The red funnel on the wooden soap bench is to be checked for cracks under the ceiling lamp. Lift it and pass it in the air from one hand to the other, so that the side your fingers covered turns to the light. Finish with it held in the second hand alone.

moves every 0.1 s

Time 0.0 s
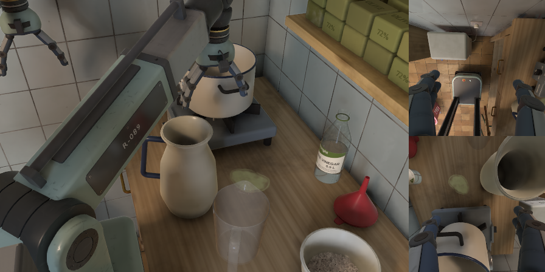C539 R508627448500600500404500472126t500425646i512574647m488574647e496573427 L393621477500600500596500528126t500575645i512426647m488426647e388566453

R499499500t500501500i500499500m500499500 L499499500
R503497500501502500500t500512500i500488500m500488500
R510493501502505499500
R520488501504509499500t500511499i500489499m500489499
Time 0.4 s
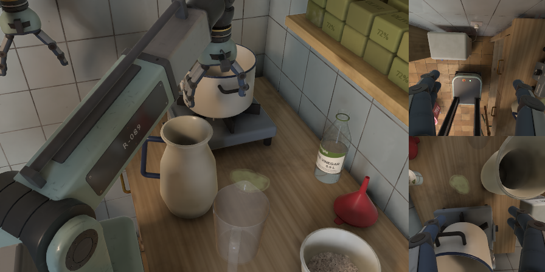C539 R510626448500600501403501476109t500436646i512563647m488563647e497572426 L393621477500600500596500528126t500575645i512426647m488426647e388566453

R528485500506513498500t500507499i500490499m500490499
R533485497508517498500t500506500i500489500m500489500
R537487493509520497500t500506500i500488500m500488500
R537491489510521496500t500506500i500488500m500488500
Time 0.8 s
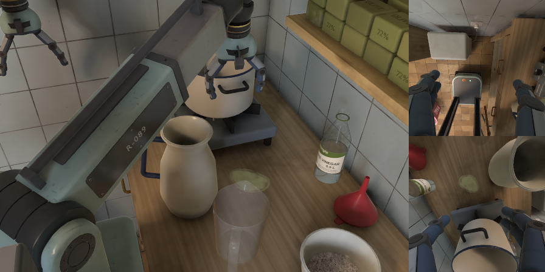C539 R522621447504599510400504495089t500443646i512550647m488550647e504569423 L393621477500600500596500528126t500575645i512426647m488426647e388566453

R536495485510521496500t500507500i500488500m500488500
R534500481510521495500t500508500i500488500m500488500
R532505478510522495500t500509500i500488500m500488500
R531510475510522495500t500509500i500490500m500490500
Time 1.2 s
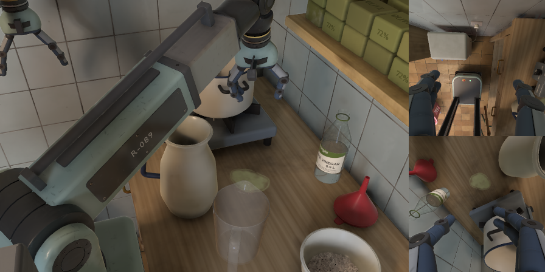C539 R534622441513597519403509521066t500453646i512536647m488536647e510570413 L393621477500600500596500528126t500575645i512426647m488426647e388566453

R530514474510522495500t500509500i500495500m500495500
R530518472510522495500t500509500i500496500m500496500
R530521470509522495500t500511500
R530523468509522495500t500503499i500495499m500495499
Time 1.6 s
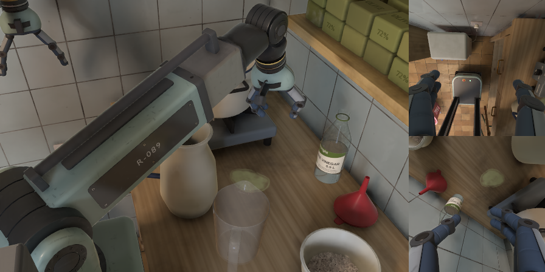C539 R543627433523594525411510544052t500462646i512532647m488532647e512576401 L393621477500600500596500528126t500575645i512426647m488426647e388566453

R531525467509522494500t500511498i500489498m500489498
R532526467510522494500t500504500i500497500m500497500
R532527466510522494500t500512498i500494499m500494499
R533527466510522495500t500499501i500506501m500506501
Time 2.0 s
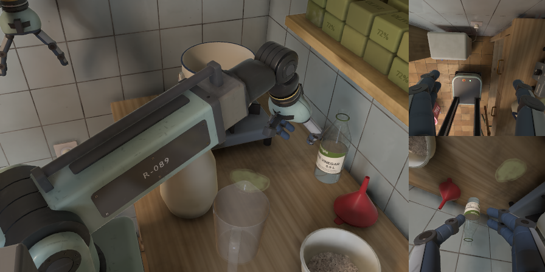C539 R556637420537589528428508569035t500472644i512525646m488525646e513586389 L393621477500600500596500528126t500575645i512426647m488426647e388566453

R535527465509522495500
R534525467508521495500
R532523470508519496500
R527519475507516496500
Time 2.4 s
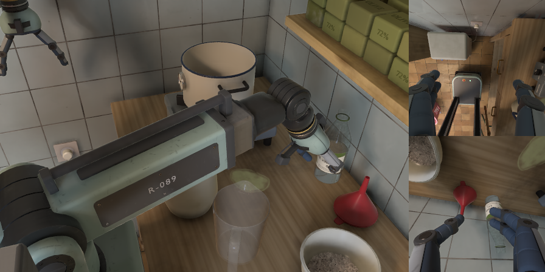C539 R568646409548584527447503584045t500468645i512531646m488531646e517596381 L393621477500600500596500528126t500575645i512426647m488426647e388566453

R523515480506513497500
R517510485504510498500
R512507489503507499500
R507503494501504499500
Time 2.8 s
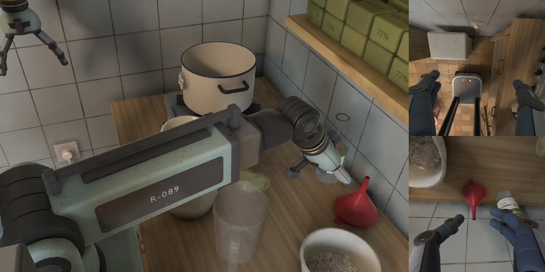C539 R574650404552581525457500590045t500468645i512531646m488531646e520601377 L393621477500600500596500528126t500575645i512426647m488426647e388566453

R503501497
R501500499500501499500
hold
R499499500
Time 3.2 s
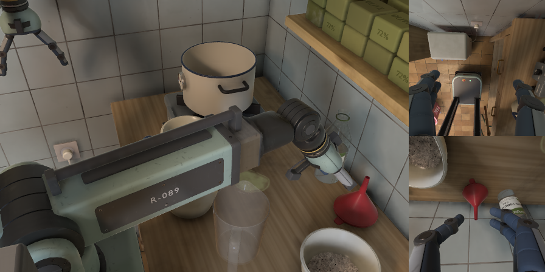C539 R575651403554581525458500591045t500468645i512531646m488531646e520602376 L393621477500600500596500528126t500575645i512426647m488426647e388566453

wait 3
R498498500
R498497500
hold
hold
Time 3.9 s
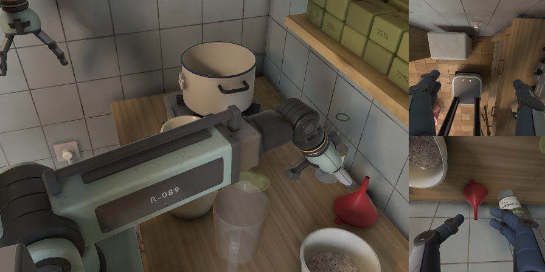C539 R575650403553581525458500591045t500468645i512531646m488531646e520601377 L393621477500600500596500528126t500575645i512426647m488426647e388566453

hold
R504503502501500498500
R510509504503501495500
R518516507504501491500
R524520509506501488500
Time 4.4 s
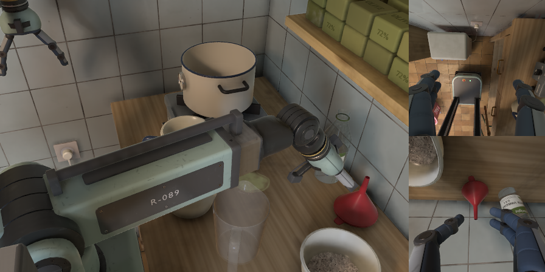C539 R578653405557578526459500591045t500468645i512531646m488531646e520605377 L393621477500600500596500528126t500575645i512426647m488426647e388566453

R527522510506501486500
R528523511506501486500t500505500i500495500m500495500
R528523511506501487500
R527523511505501489500t500505500
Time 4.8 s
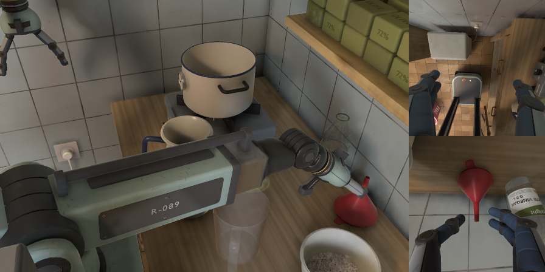C539 R588661408569566530459500591039t500472645i512528646m488528646e524617378 L393621477500600500596500528126t500575645i512426647m488426647e388566453

R525520510504501491500t500505500i500495500m500495500
R521517509503501493500t500501500i500499500m500499500
R515512507t500504499i500497500m500497500
R510508505t500502500i500497500m500497500
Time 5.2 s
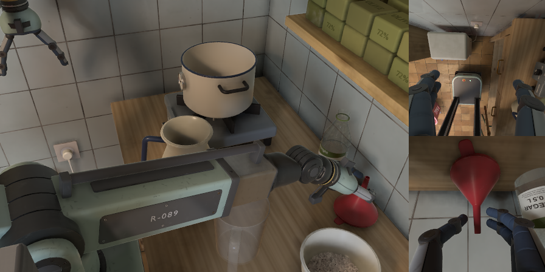C539 R596667412575558532461500592032t500475645i512524646m488524646e528626381 L393621477500600500596500528126t500575645i512426647m488426647e388566453

Rt500505499i500497499m500497499
Rt500509497i500493498m500493498
R500499500t500502500i500498500m500498500
Rt500503500i500497500m500497500
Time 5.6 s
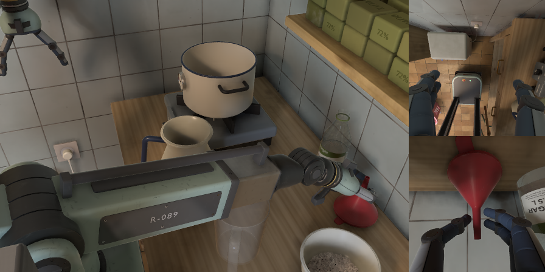C539 R597669412575558532461500592021t500482644i512520645m488520645e530627381 L393621477500600500596500528126t500575645i512426647m488426647e388566453

Rt500501502i500498501m500498501
Ri500497501m500497501
Rt500503501i500497501m500497501
Rt500504500i500496500m500496500
Rt500505500i500495500m500495500
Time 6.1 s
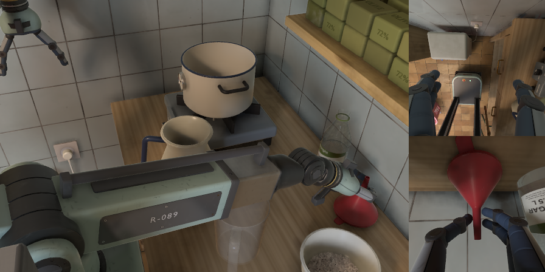C539 R597669412575558532461500592014t500485645i512516647m488516647e530627381 L393621477500600500596500528126t500575645i512426647m488426647e388566453

Rt500505500i500495500m500495500
Rt500499500i500500499m500495500
Rt500499500i500500499m500495500
Rm500495500
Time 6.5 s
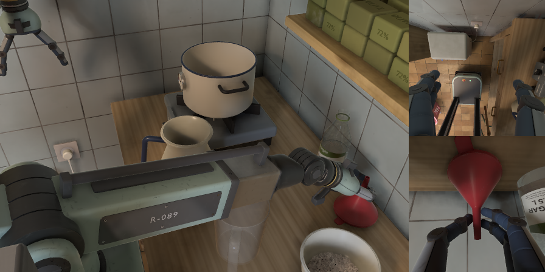C539 R597669412575558532461500592011t500485646i512516647m488511647e530627381 L393621477500600500596500528126t500575645i512426647m488426647e388566453

Rm500495500
Rm500495500
Rt500506498i500497499m500497499
Rt500510496i500493498m500495497
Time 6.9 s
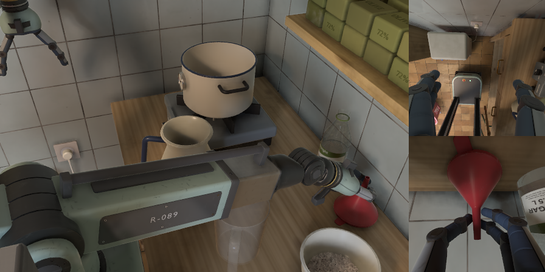C539 R597669412575558532461500592008t500485646i512515646m488506647e530627381 L393621477500600500596500528126t500575645i512426647m488426647e388566453

Rt500508497i500495499m500498498
Rt500505498
R499495500t500506498i500493498m500498499
R499488500t500507497i500492497m500496498
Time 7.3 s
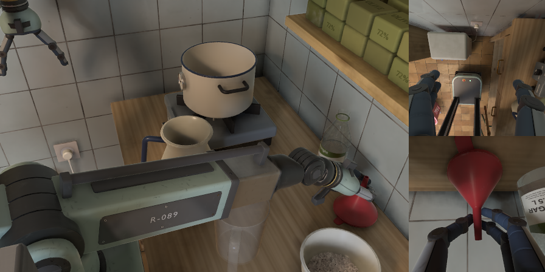C539 R597668412575558532461500592005t500488645i512515646m488505646e530627381 L393621477500600500596500528126t500575645i512426647m488426647e388566453

R497477499t500508497
R495465498i500492497m500496498
R490457496i500491497
R486453494i500490497m500498500
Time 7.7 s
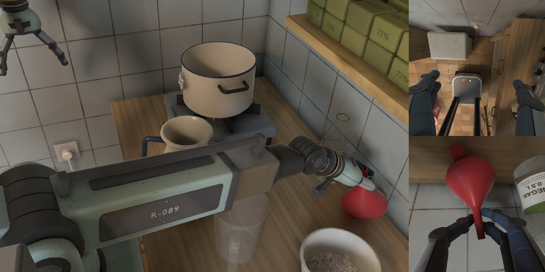C539 R596659412575558532461500592002t500490644i512515646m488503644e528619380 L393621477500600500596500528126t500575645i512426647m488426647e388566453

R483458493i500490496
R484466493t500507497
R488478495t500508497i500489496
R493488497
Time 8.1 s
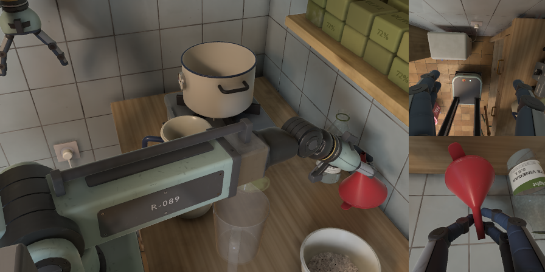C539 R591647410575558532461500592002t500490644i512514646m488503645e523610378 L393621477500600500596500528126t500575645i512426647m488426647e388566453

Ri500489496m500498499
Rt500509497i500488496
Ri500488495m500497499
hold
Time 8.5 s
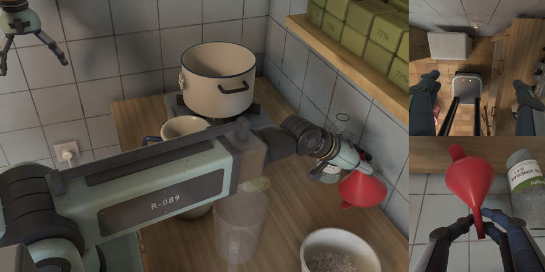C539 R591646409575558532461500592001t500490645i512515646m488502645e522609378 L393621477500600500596500528126t500575645i512426647m488426647e388566453

R498498500t500510496i500486495 Lt500495500i500506500m500506500
R492495501501498502500m500497499 Lt500488500i500512500m500512500
R483490503501497506500i500486494 Lt500488500i500512500m500512500
R473484504502495510500t500510495i500485494 Lt500490500i500511500m500511500
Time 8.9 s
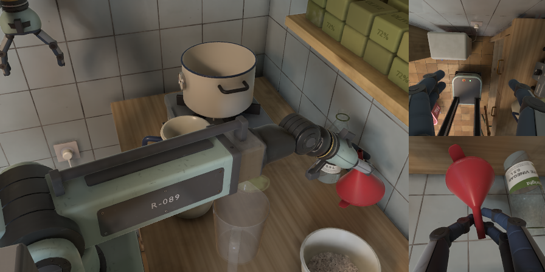C539 R589645410573559534459498591001t500490645i512515647m488502645e521607377 L393621477500600500596500528111t500565646i512437647m488437647e388566453

R464479506502493514500i500486494m500495497 Lt500493500i500511500m500511500
R457474506503491517500 Lt500494500i500511500m500511500
R452470507504490519500 Lt500495500i500511500m500511500
R451466507505489520500 Lt500494500i500511500m500511500
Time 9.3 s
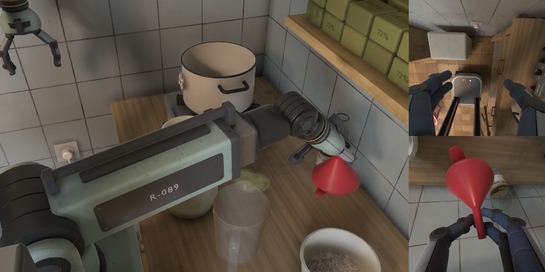C539 R575638412558570541453488587000t500491645i512515646m488501644e517597375 L393621477500600500596500528091t500557646i512449647m488449647e388566453

R451463507506488520500 L500499499t500493500i500511500m500511500
R452461507506488520500 L502497498501501498500t500492500i500511500m500511500
R452459508506488520500 L504494496503502496500t500491500i500512500m500512500
R453458510506488520500 L508490494505503492500t500491500i500512500m500512500
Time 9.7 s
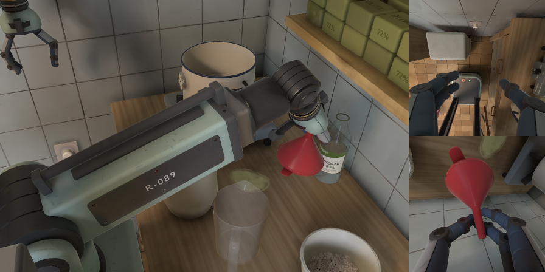C539 R560627414538577552447472580000t500491644i512515646m488501644e515584372 L393620477501600500596499527072t500550646i512460647m488460647e388565452

R453456511507488520500 L511487492506504490500t500491500i500505500m500505500
R454456513507488520500 L515484489507505487500t500491500i500505500m500505500
R454456515507488520500 L517482488508505486500t500489500i500503500m500503500
R454459517507488520500t500509497i500485494 L518481486509505485500t500498499i500503499m500503499
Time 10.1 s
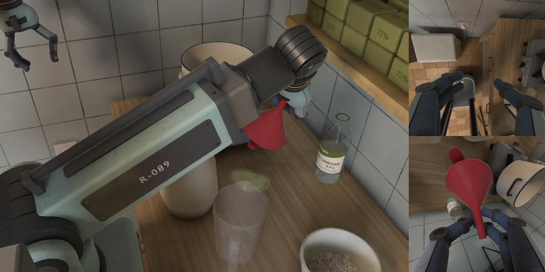C539 R542611419509578562445452569000t500491644i512515646m488501644e515572371 L399615473515599508596483521051t500537646i512469647m488469647e385562445

R453461520507488520500 L518480486510505485500t500490498i500510498m500510498
R452465522508488520500 L518480485510505485500t500496499i500503499m500503499
R451469524508488519500 L518480484509505485500t500487498i500508499m500508499
R451475526508488519500 L519480484509505484500t500499501i500496501m500496501
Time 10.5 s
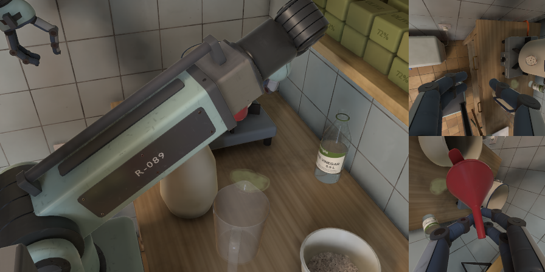C539 R528600426486572568449436558000t500490645i512514646m488500644e515566374 L405609469530594517593467514039t500531645i512475646m488475646e382560434

R450480528508487519500 L519480483509505484500
R449486529508487519500 L518480483509505484500
R447492529508487519500 L518480482509505484500
R446497528508488519500 L517479481509504484500
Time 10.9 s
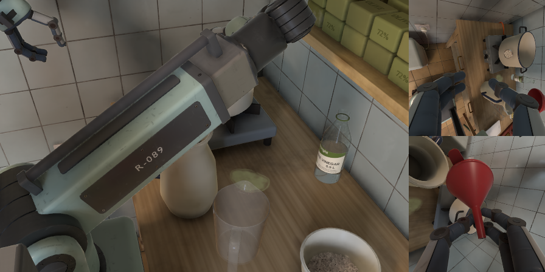C539 R508593437459559570458420543000t500490645i512514646m488500644e514567381 L413602463550583525585448503041t500530646i512472647m488472647e378560425

R444501528508488519500 L516479480509504484500
R442505528508488519500 L515479480509503484500
R441508527508488519500 L514480480509503484500
R440511526508489519500 L513479479508503484500
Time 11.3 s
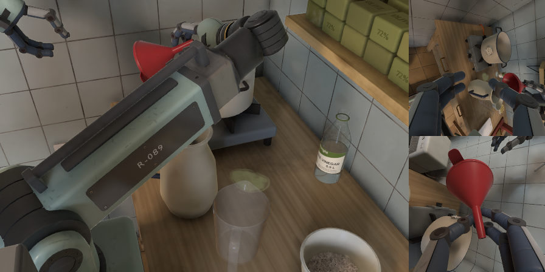C539 R488594446438541567472409530000t500490645i512514646m488500644e508577390 L419594456566569530574433493042t500530646i512471647m488471647e375561415

R440512525508489519500 L512479479508503484500
R444512522508490517500 L511480479507502484500
R450511520507491515500 L509483481506502486500
R459509517505493512500 L507485485505501488500
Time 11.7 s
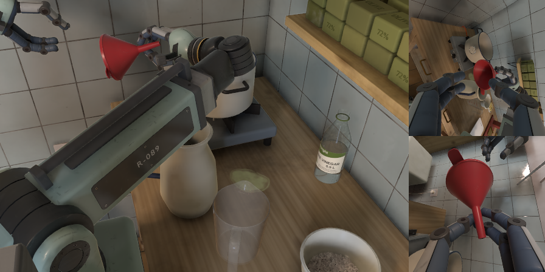C539 R469598454424520562489402518000t500490645i512514646m488500644e499590398 L423587449578553534560422485042t500530646i512471647m488471647e373564406

R466507514504494510500 L504488488504501491500
R476504511503496507500 L502491491503500493500
R483502508502497505500 L501494494502500495500
R491501504 L501496497
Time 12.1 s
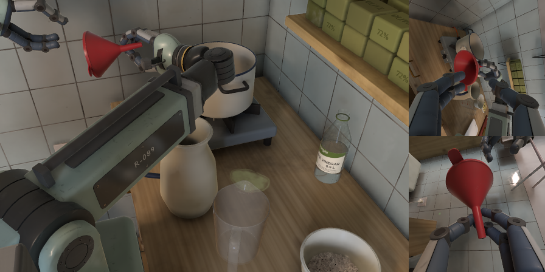C539 R460600458419510558497401514000t500490645i512514646m488500644e494596403 L425584446582545535553417482042t500530646i512471647m488471647e372566401

hold
hold
R499499500
hold
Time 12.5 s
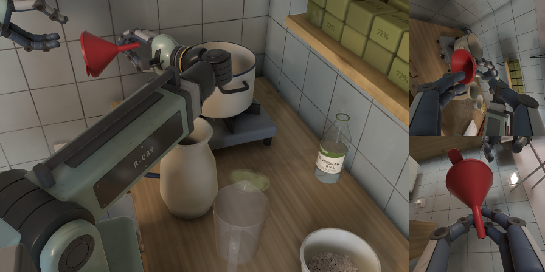C539 R458600459418509557499401514000t500490645i512514646m488500644e493597404 L425583445583544535552417482042t500530646i512471647m488471647e372566401

hold
hold
hold
L498499499
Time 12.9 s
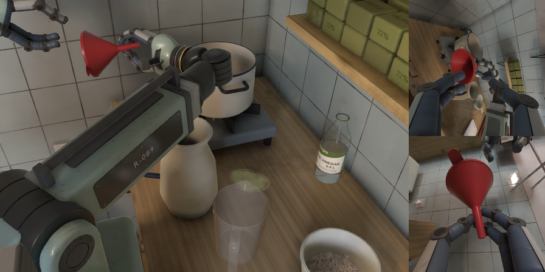C539 R458600459418509557499401514000t500490645i512514646m488500644e493597404 L425584445583544535552417482042t500530646i512471647m488471647e372566401

hold
hold
L499499500
hold
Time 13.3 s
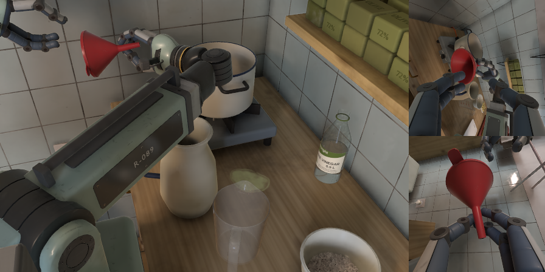C539 R458600459418509557499401514000t500490645i512514646m488500644e493597404 L425583445583544535552417482042t500530646i512471647m488471647e371566401

hold
Rt500508496i500484493
hold
hold
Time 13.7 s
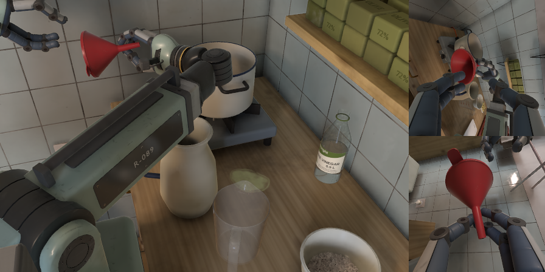C539 R458600459418509557499401514000t500490645i512514646m488500644e493597404 L425583445583544535552417482042t500530646i512471647m488471647e371566401

hold
hold
L505503504500501499500
L512508508500503499500t500494500i500506500m500506500
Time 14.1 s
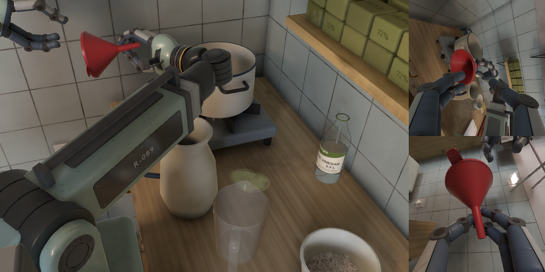C539 R458600459418509557499401514000t500490645i512514646m488500643e493597404 L425584446583543535552416481041t500530646i512471647m488471647e372566401

L521514513501505499500t500498500i500501500m500501500
L526517515501506498500t500493498i500505499m500505499
L527517515501505498500t500494500i500505500m500505500
L525515512500504499500t500495500
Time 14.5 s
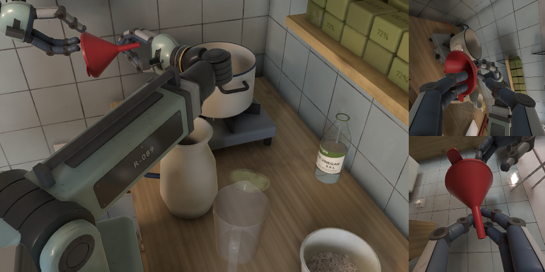C539 R458600459418509557499401514000t500490645i512514646m488500643e493597404 L434590451586542530549416477029t500523645i512477646m488477646e377571408

L519510508t500497501i500504501m500504501
L513507505t500499500i500501500m500501500
L507503502t500494499i500504499m500504499
Lt500499500i500501500m500501500
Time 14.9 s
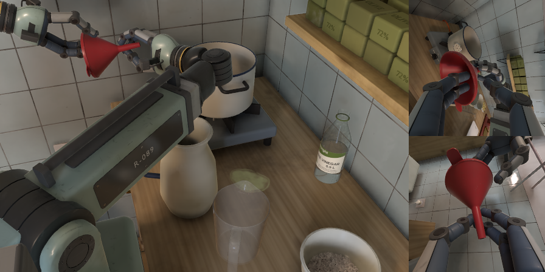C539 R458600459418509557499401514000t500490645i512514646m488500643e493597404 L439592452586542529549416477022t500519645i512480646m488480646e381574411

Lt500495499i500504499m500504499
Lt500497500i500504500m500504500
Lt500496500i500504500m500504500
Lt500497501i500504501m500504501
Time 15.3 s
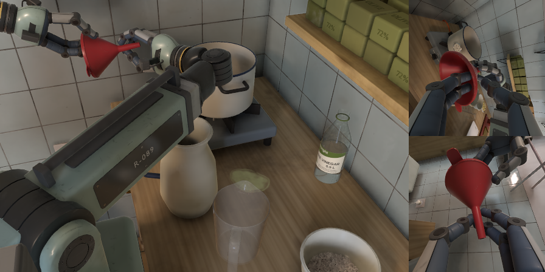C539 R458600459418509557499401514000t500490645i512514646m488500643e493597404 L439592452586542529549416477015t500516645i512484646m488484646e382574411

Lt500496500i500504500m500504500
Lt500496500i500505500m500505500
Lt500495500i500505500m500505500
Lt500496500i500505500m500505500
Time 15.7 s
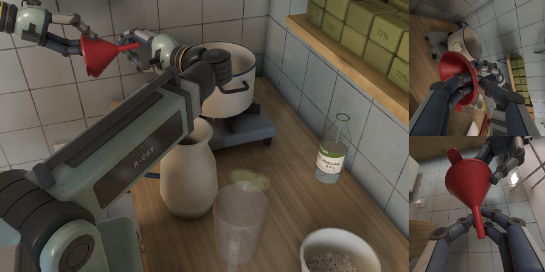C539 R458600459418509557499401514000t500490645i512514646m488500643e493597404 L439592452586542529549416477004t500511645i512489647m488489647e381574411

Lt500496500i500505500m500505500
Lt500495500i500503500m500505500
Lt500499500i500501500m500501500
Lt500495497i500505498m500504498
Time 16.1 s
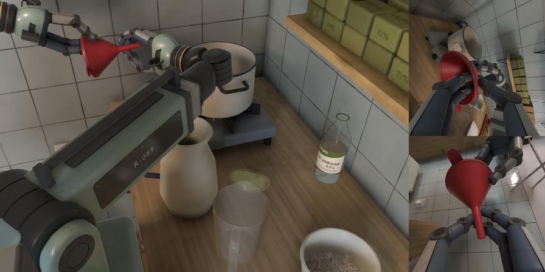C539 R458600459418509557499401514000t500490645i512514646m488500643e493597404 L439592452586542529549416477002t500509646i512490647m488491647e381574411

Lt500490495i500509496m500508496
Lt500487493i500511495m500510495
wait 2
Rt500504499i500492497m500498500
Rt500499500i500499500m500499500
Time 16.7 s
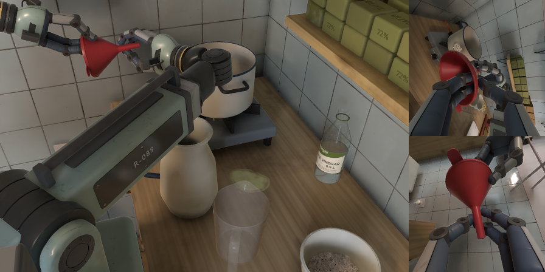C539 R458600459418509557499401514000t500489645i512514646m488500644e493597404 L439592452586542529549416477000t500508645i512491647m488492646e382574411

Rt500498500i500502500m500502500
Rt500496500i500504500m500505500
Rt500490500i500511500m500515501
Rt500489500i500511500m500518502
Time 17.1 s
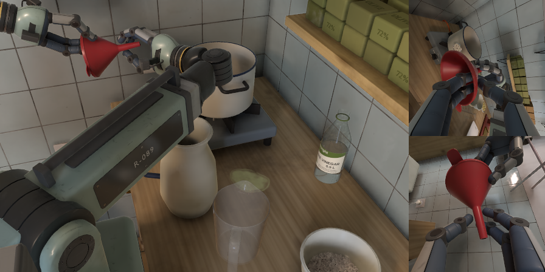C539 R458600459418509557499401514014t500483645i512520646m488508644e493597404 L439592452586542529549416477000t500508645i512491647m488492646e382574411

Rt500492500i500506500m500516502
Rt500497500i500499500
Rm500505501
hold
